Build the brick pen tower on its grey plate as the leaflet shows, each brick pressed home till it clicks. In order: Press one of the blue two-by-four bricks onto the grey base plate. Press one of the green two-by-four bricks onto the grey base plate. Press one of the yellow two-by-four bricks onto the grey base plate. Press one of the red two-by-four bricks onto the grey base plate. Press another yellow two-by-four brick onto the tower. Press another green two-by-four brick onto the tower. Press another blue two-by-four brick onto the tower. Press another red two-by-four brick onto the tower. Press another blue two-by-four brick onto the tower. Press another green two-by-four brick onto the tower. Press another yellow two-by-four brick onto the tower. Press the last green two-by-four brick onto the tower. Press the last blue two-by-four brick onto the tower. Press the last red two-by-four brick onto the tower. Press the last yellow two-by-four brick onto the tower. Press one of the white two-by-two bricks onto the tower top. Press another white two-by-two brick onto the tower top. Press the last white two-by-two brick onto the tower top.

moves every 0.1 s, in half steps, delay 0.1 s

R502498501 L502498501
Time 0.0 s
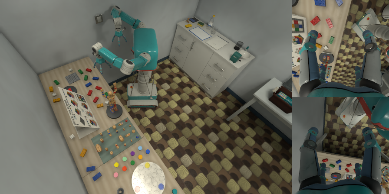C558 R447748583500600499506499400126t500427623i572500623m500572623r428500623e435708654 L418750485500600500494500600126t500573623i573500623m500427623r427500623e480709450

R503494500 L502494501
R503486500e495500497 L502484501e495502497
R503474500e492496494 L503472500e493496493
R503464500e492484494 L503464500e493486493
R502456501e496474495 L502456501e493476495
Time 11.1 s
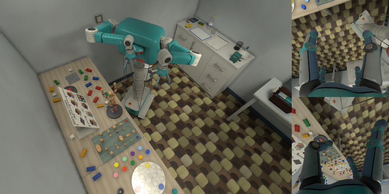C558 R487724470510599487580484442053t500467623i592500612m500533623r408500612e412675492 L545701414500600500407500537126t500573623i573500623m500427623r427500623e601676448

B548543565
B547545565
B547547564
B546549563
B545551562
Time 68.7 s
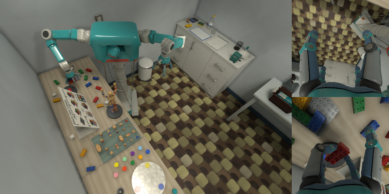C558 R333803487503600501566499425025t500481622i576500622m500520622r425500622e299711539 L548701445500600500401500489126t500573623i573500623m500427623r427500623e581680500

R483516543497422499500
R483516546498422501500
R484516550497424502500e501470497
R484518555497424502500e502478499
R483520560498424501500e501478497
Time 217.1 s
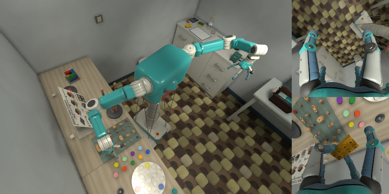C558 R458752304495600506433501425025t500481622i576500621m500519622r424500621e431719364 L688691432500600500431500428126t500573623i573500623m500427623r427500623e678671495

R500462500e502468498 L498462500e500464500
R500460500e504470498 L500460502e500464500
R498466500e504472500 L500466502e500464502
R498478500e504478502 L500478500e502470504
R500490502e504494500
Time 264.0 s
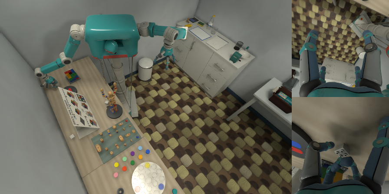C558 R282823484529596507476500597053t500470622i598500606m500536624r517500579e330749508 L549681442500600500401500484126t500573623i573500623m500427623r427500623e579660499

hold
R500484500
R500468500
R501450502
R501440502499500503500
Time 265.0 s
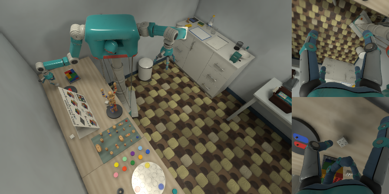C558 R283808484506600502476500597053t500467623i598500606m500534624r517500579e342756516 L549681442500600500401500484126t500573623i573500623m500427623r427500623e579660499

R500494500498500508500
hold
hold
Ri498500502r499500507
Rr495500511
Rr495500511
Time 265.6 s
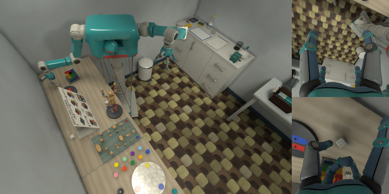C558 R282807484500600500476500597053t500467623i598500606m500534624r517500580e346758519 L549681442500600500401500484126t500573623i573500623m500427623r427500623e579660499

Rr494500511
Rr493500511
Rr492500511
Rr492500510
Rr491500510
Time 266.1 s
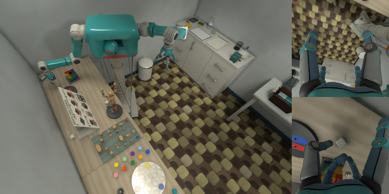C558 R282807484500600500476500597053t500467623i596500608m500534624r509500597e346758519 L549681442500600500401500484126t500573623i573500623m500427623r427500623e579660499

Rr490500510
Rr489500509
Rr489500509
Rr488500508
Rr487500507
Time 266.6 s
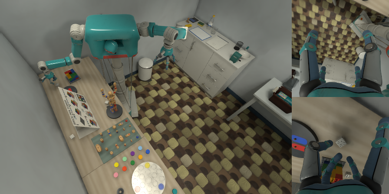C558 R282807484500600500476500597053t500467623i596500608m500534624r495500611e346758519 L549681442500600500401500484126t500573623i573500623m500427623r427500623e579660499

Rr487500506
Rr486500506
Rr486500505
Rr486500504
Rr485500503
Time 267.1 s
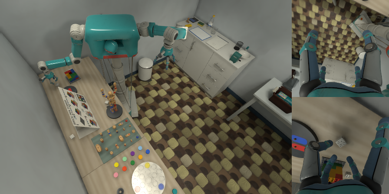C558 R282807484500600500476500597054t500467623i596500608m500534624r477500621e346758519 L549681442500600500401500484126t500573623i573500623m500427623r427500623e579660499

Rr485500502
Rr485500502
Rr484500501
Rr484500500
Rr484500499
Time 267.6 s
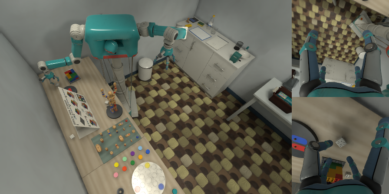C558 R282807484500600500476500597054t500467623i596500608m500534624r455500625e346758519 L549681442500600500401500484126t500573623i573500623m500427623r427500623e579660499

Rr484500498
Rr484500497
Rr484500496
Rr485500495
Rr485500494
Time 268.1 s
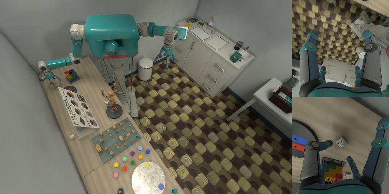C558 R282807484500600500476500597054t500467623i596500608m500534624r432500622e346758519 L549681442500600500401500484126t500573623i573500623m500427623r427500623e579660499

Rr486500493
Rr488500494
Rr491500495
Rr493500496
Rr494500497
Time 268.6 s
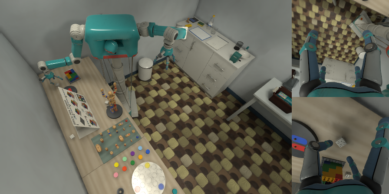C558 R282807484500600500476500597054t500467623i596500608m500534624r413500614e346758519 L549681442500600500401500484126t500573623i573500623m500427623r427500623e579660499

Rr495500497
Rr495500497
Rr497500497
R501500502500502500500r499500499
R499508506500510500500r499500499
R498520508499518498500r500500501
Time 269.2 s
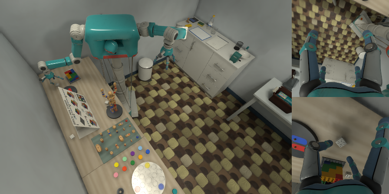C558 R282808484500600500477500597054t500467623i596500608m500534624r405500609e346758519 L549681442500600500401500484126t500573623i573500623m500427623r427500623e579660499

R498526508499518498500
R500526507500514500500r499500500
R501516506500508500500
R500506504
hold
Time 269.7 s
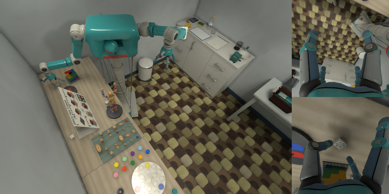C558 R282814486501600500490500599054t500467623i596500608m500534624r404500609e348758518 L549681442500600500401500484126t500573623i573500623m500427623r427500623e579660499

hold
R500498500
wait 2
R501524502t500504500m500494499
R504548502
R504550502t500504500m500494500
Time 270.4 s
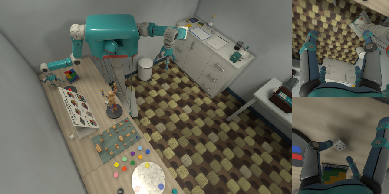C558 R282818486501600500490500599050t500468623i596500608m500532623r404500609e348758517 L549681442500600500401500484126t500573623i573500623m500427623r427500623e579660499

R501538502t500504500m500495500
R498522501t500504500m500496500
R500508500t500504500m500495500
R500500500t500504500m500495500
Rt500504500m500495500
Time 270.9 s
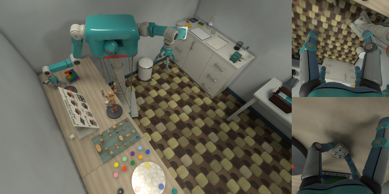C558 R283825486501600500490500599037t500474623i596500608m500525623r404500609e347758516 L549681442500600500401500484126t500573623i573500623m500427623r427500623e579660499

Rt500504500m500495500
Rt500504500m500495500
Rt500504500m500495500
Rt500509496i498500502m500486493r501500501
R501496502t500518490i495500504m500473483r503500503
R500480500t500525484m500465473r506500505
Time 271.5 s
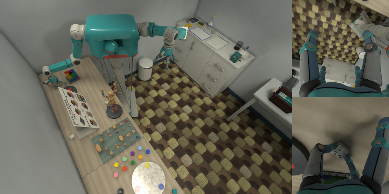C558 R283825486500600500490500599027t500479623i596500609m500519623r404500609e347758516 L549681442500600500401500484126t500573623i573500623m500427623r427500623e579660499

R500460500i495500504m500467475r507500505
R503438505500496500500t500525485i495500504m500466476r506500505e503500520
R507422515498492501500i495500504r505500504
R517416534498480501500i494500504r506500504
R530420552500468500500i494500504r504500503
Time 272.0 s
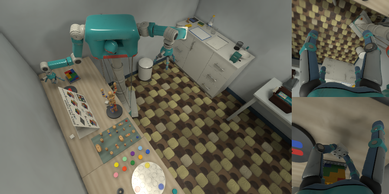C558 R284810488500600499485501599025t500480622i588500615m500518622r412500615e349759520 L549681442500600500401500484126t500573623i573500623m500427623r427500623e579660499

R544434567500458500500i494500504
R553450578500452500500i494500503r502500501
R558464582500452500500i494500503r501500500
R560474578500454500500
R551490563501464497500i495500502r502500501
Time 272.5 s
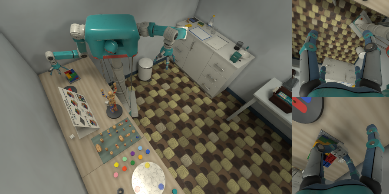C558 R297796508499600499446500584025t500480622i580500620m500518622r417500618e358758541 L549681442500600500401500484126t500573623i573500623m500427623r427500623e579660499

R534502543501478497500r505500502
R517506520501490497500
hold
R500500500r504500502
hold
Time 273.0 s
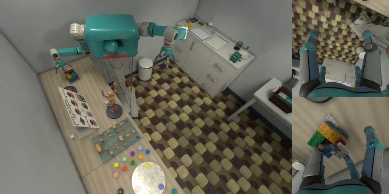C558 R304797516501600499434501575025t500480622i576500621m500518622r422500620e366755551 L549681442500600500401500484126t500573623i573500623m500427623r427500623e579660499

hold
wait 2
R499518503
R500536504
R502532503
R501520502
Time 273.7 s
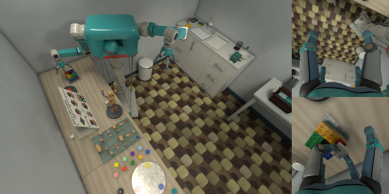C558 R304801516501600500434501575025t500480622i576500621m500518622r425500622e367755551 L549681442500600500401500484126t500573623i573500623m500427623r427500623e579660499

R500512500
R500508500
R500504500
hold
hold
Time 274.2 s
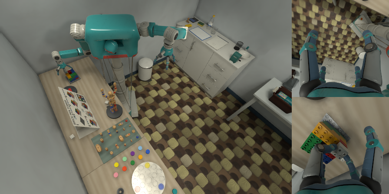C558 R304804516500600500434501575025t500480622i576500621m500518622r425500622e368755550 L549681442500600500401500484126t500573623i573500623m500427623r427500623e579660499

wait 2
R501510502
R501518502
R501522502
R501522502
R500522500
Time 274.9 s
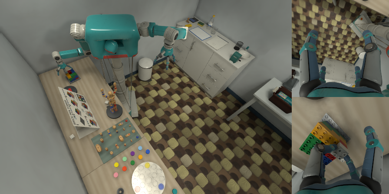C558 R304805516500600499434500575025t500480622i576500621m500518622r425500622e368755550 L549681442500600500401500484126t500573623i573500623m500427623r427500623e579660499

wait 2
R501514502t500513494m500481491
R501506502t500501500m500499500
R500500500t500499500m500501500
R500494500t500498500m500502500
R500482500t500497500m500503500
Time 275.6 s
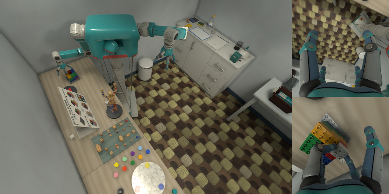C558 R304805516500600499434501575028t500479622i576500621m500520622r425500622e368756550 L549681442500600500401500484126t500573623i573500623m500427623r427500623e579660499

R500470500499500503500t500492500i506500497m500509500r494500497
R498460501t500489500i511500494m500512500r487500493
R501460502t500492501i515500491m500510501r486500492
R500474500i512500493r487500492
R500490500i508500495r490500493
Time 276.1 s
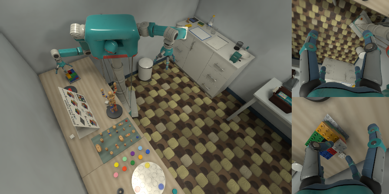C558 R304798516499600499434500575049t500468622i584500617m500531623r415500617e367755551 L549681442500600500401500484126t500573623i573500623m500427623r427500623e579660499

Ri506500496r493500494
Ri505500496
Rr497500497e495496508
R498498501r498500498e486486527
Rr498500498e477474543
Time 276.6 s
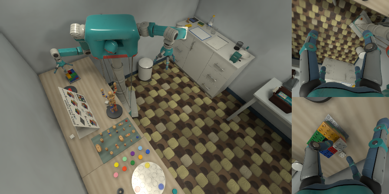C558 R304797516499600499434500575052t500467623i595500609m500533623r407500612e367755552 L549681442500600500401500484126t500573623i573500623m500427623r427500623e579660499

Re471468548
Rr498500498e469464549
R501500502r496500496e471468541
Re485482521
hold
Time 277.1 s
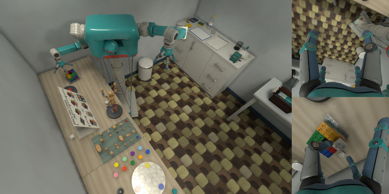C558 R304797516499600500434500575052t500467623i596500609m500533623r408500613e359746564 L549681442500600500401500484126t500573623i573500623m500427623r427500623e579660499

hold
R494468501494500499500
R489434505488498496500
R486406508482496494500
R490390511481496493500e472466531
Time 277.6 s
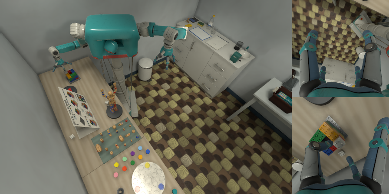C558 R303790516501600495434504575052t500467623i596500609m500533623r408500612e357744566 L549681442500600500401500484126t500573623i573500623m500427623r427500623e579660499

R500382512481494493500e467446546
R512380509481492493500e472446546
R523382507481486493500e481454538
R532386506480478494500e486438546
R542390507481470495500e492432547
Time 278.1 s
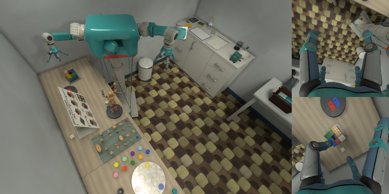C558 R304759518508597478429521567052t500467623i596500609m500533623r408500612e350732576 L549681442500600500401500484126t500573623i573500623m500427623r427500623e579660499

R549396507483464499500e496446535
R545416508486466500500
R532440506490472499500
R517470504496484500500
R506490501
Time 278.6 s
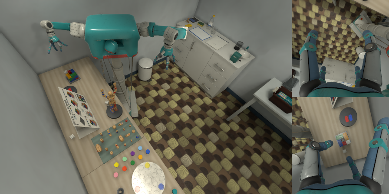C558 R316734520517593468413529541052t500467623i596500609m500533623r408500612e349718586 L549681442500600500401500484126t500573623i573500623m500427623r427500623e579660499

hold
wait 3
R499500498
hold
hold
hold
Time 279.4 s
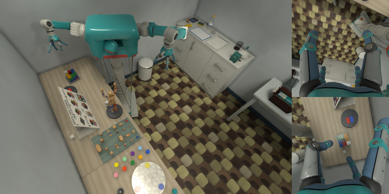C558 R316733520517593468413529539052t500467623i596500609m500533623r408500612e349718586 L549681442500600500401500484126t500573623i573500623m500427623r427500623e579660499

B501500503
B505500511
B510500524
L502500496 B515500537
R501498495 L503500498 B519500550
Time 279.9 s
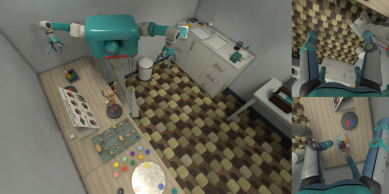C558 R317733512518593468411529535052t500467623i596500609m500533623r408500612e348718581 L553681444500600500402500480126t500573623i573500623m500427623r427500623e580660500

B523501560
R499498498 B527502569
B530502574
L506500498 B532502578
B533502582
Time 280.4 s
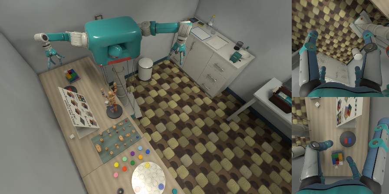C558 R329733471525593473406529515052t500467623i596500609m500533623r408500612e343718548 L574681456500600500409500459126t500573623i573500623m500427623r427500623e588660517

L497496503 B533504583
B532506577
B531506568
B528506558
B524507546
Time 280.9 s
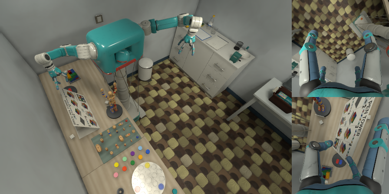C558 R357733422531593482405529486052t500467623i596500609m500533623r408500612e347718499 L595681482500600500425500433126t500573623i573500623m500427623r427500623e590660543

L498496500 B520508531
R498498504 L500498500 B516509519
B511510509
R496498503 L498498500 B506510502
L492494501
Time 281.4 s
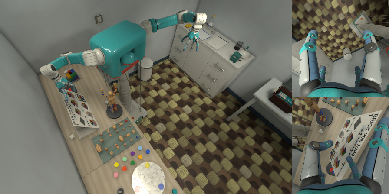C558 R374733403533593486408529474052t500467623i596500609m500533623r408500612e356718475 L603681492500600500434500425126t500573623i573500623m500427623r427500623e589660555

R493498505
hold
hold
hold
hold
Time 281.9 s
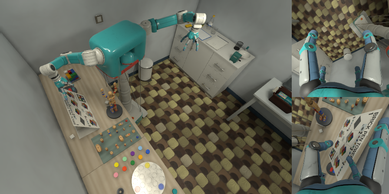C558 R372733404533593486408529475052t500467623i596500609m500533623r408500612e356718475 L602681491500600500434500425126t500573623i573500623m500427623r427500623e589660554

hold
B500500500
R500508500e492480515 L500508500e500508502
R498524502e489480523 L498524502e500524502
R500538502e494510515 L500540500e500538502
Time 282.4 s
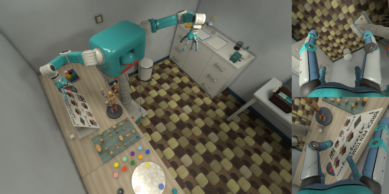C558 R372735404533593486408529475052t500467623i596500609m500533623r408500612e355716477 L601683492500600500434500425126t500573623i573500623m500427623r427500623e588660555

R502548498e501538506 L502550498e500546502
R500550498e504546503 L500548498e502548502
R498542502e502544500 L500540502e500542502
R498540502e502542500 L500538502e500542500
R500538500e500540500 L500536500e500542500
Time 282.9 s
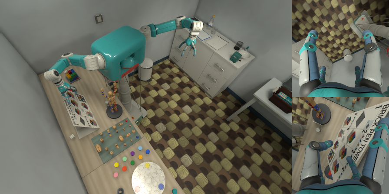C558 R372748404534593486408529474052t500467623i596500609m500533623r408500612e355724479 L601696492500600500434500425126t500573623i573500623m500427623r427500623e589672555

R500530500e498536500 L500530500e500538498
R500514500e496524497 L500516500e499526496
hold
hold
hold
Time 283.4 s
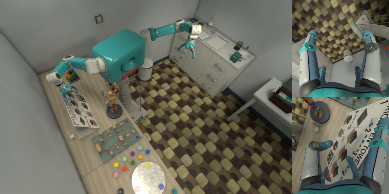C558 R372753404533593486408529474052t500467623i596500609m500533623r408500612e354731479 L602701491500600500434500425126t500573623i573500623m500427623r427500623e589680554

hold
R503498496
R510488473500494502500
R518476444499488504500
R529464417499482506500
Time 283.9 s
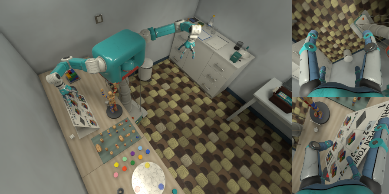C558 R374752400533594487408528472052t500467623i596500609m500533623r408500612e352731476 L602701492500600500434500425126t500573623i573500623m500427623r427500623e589680554

R540456400501476506500
R546450397501472508500
R547448401499468510500
R551440404497460510500
R551434408497454510500
